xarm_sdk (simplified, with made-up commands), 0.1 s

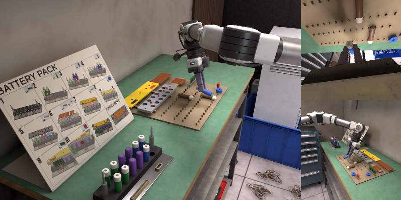R 696 -117 86, -30 13 -94, -3 -99 -13, 17. Base. Camera 503 918 557, 33 -83 -45, -93 -37 0
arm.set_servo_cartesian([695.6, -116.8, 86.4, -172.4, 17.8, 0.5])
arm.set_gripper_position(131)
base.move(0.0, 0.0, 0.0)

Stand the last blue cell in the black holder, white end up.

arm.set_servo_cartesian([694.8, -39.5, 94.7, -168.8, 6.3, 3.3])
arm.set_gripper_position(69)
